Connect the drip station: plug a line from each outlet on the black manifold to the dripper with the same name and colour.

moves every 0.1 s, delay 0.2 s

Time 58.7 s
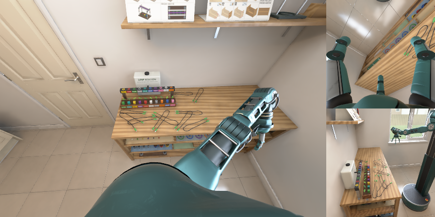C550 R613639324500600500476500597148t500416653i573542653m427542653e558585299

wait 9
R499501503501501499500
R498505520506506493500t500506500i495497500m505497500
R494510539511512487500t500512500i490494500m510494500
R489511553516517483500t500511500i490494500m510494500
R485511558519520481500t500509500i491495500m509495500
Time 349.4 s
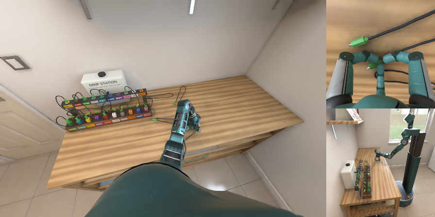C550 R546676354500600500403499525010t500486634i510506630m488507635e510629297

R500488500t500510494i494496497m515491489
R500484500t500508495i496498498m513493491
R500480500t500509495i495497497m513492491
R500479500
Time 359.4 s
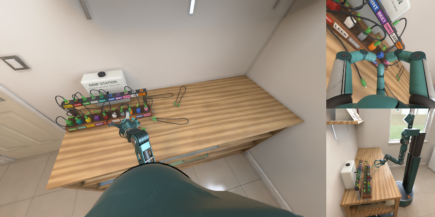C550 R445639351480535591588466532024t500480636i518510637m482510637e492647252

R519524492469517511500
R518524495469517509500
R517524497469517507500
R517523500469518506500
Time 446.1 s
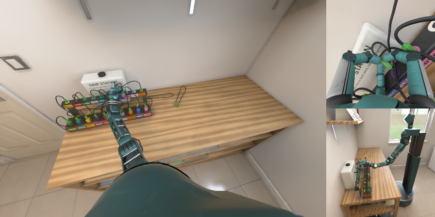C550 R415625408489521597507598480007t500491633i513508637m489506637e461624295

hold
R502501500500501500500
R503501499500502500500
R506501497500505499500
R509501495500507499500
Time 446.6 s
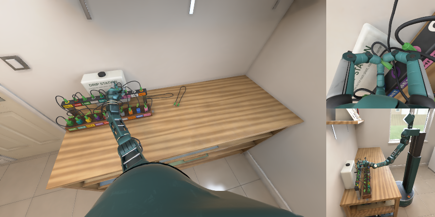C550 R415626408490521597506598480007t500491633i513508637m489506637e460623295

R511500494500508500500
R512500494500508500500
R514500495500507500500
R514501496500506500500
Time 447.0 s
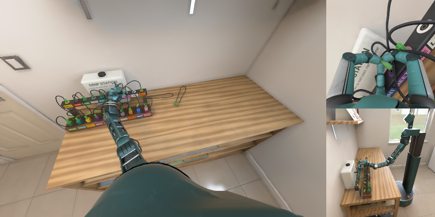C550 R419626406500521598505598479007t500491633i513507637m489506637e460624293

R512501499500504500500
R507500502500503500500
R499500506
R491500509
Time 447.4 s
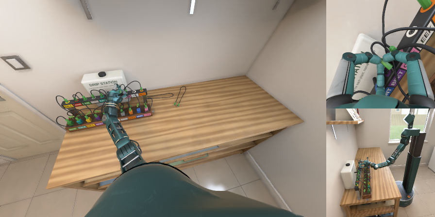C550 R423626404507521598503598479007t500491633i513507637m489506637e460625292

R485500510
R483500510
R489500508
R495500505
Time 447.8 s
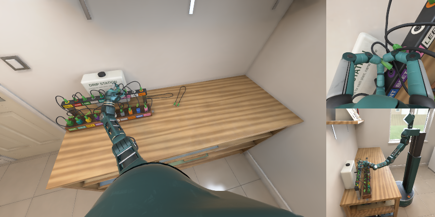C550 R418626407508521597503598479007t500491633i513507637m489506637e455620296

hold
hold
hold
hold
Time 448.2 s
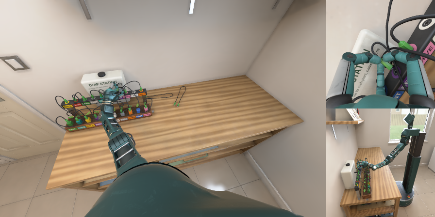C550 R416626408508521597503598479007t500491633i513507637m489506637e452615299

R500500500
R501500499
R501501499
R501502499
R500502500
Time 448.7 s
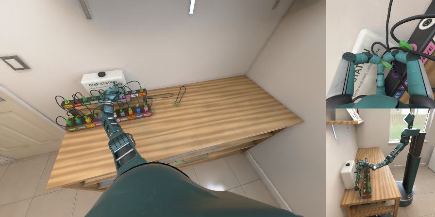C550 R416626408507521597503598479007t500491633i513507637m489506637e453615298

R500503500
R500505499
R500506498
R500507496
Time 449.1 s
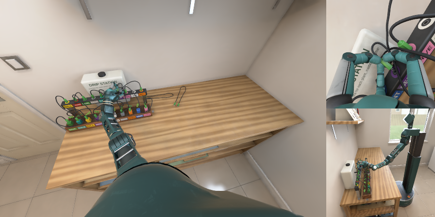C550 R416626408508521598503598479007t500491633i513507637m489506637e453615298

R500508493
R499508491i479488484
R499509491
R499510489t500508494m520489484
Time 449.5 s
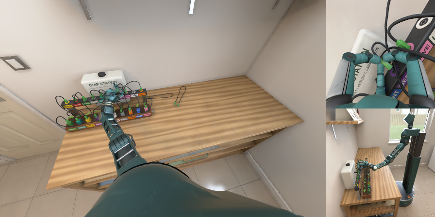C550 R416626407508521598502598479007t500491634i513508637m489506637e453616298

R499512487
R499516488499499499500t500509493i479488482m520488482
R499520491
R499524493
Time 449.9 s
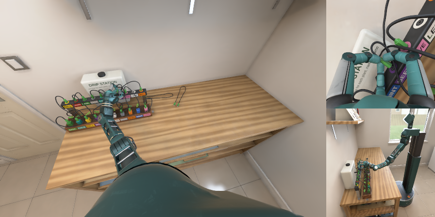C550 R416626404508519598502598480008t500490635i513507639m489506639e454619295

R498527493
R498527493
hold
hold
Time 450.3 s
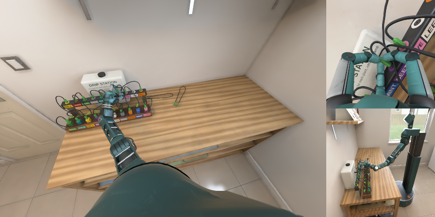C550 R416626404508517598501599483009t500489635i512507639m489506640e453619295

hold
hold
R498524496
R497521495
R496520494
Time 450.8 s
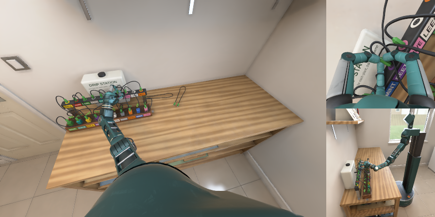C550 R416626403508517598501599483009t500489635i512507640m489506640e453620295

R496519494
R496521494
R496523495
R497524496
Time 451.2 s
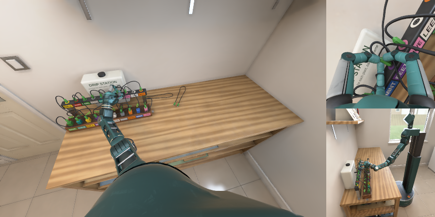C550 R416626402508518598502598482009t500489634i513507640m489506640e453621294

R497525496i478487480m521488480
hold
R497524497
hold
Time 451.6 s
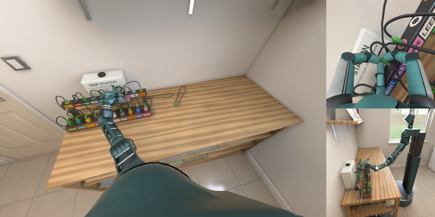C550 R416627403508517598501598483009t500490634i513507640m489506640e453620295

hold
R498516498
R499510499
R499505500
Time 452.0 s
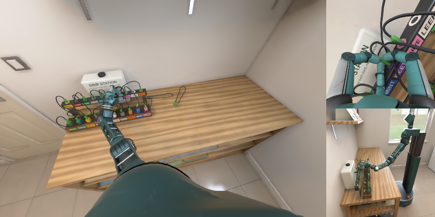C550 R415627403507518598500598482009t500490634i513507640m489506640e453620295

R500502500t500510494
R500501500t500505497i484491485m515491485
Rt500496500i495497492m503498492
Rt500490503i504502496m494503496
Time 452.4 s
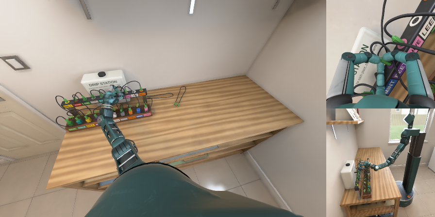C550 R416627402507520598502598479008t500490634i513507640m489506640e455622292

Rt500489504i505503497m493504497
Rt500488506i505503498m493504498
Rt500489505m494504499
Rt500491505i503502500m494503500
